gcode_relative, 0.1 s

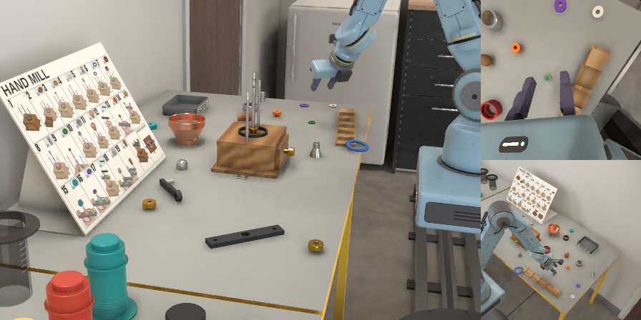R 436 -256 865, 35 -47 -81, -79 -61 1, 41. Base. Camera 232 1560 1312, 23 -91 -35, -97 -25 2

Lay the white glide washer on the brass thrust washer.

G91 G1 X-3.0 Y-24.8 Z-9.5 A0.0 B0.3 C-3.4 S41.0
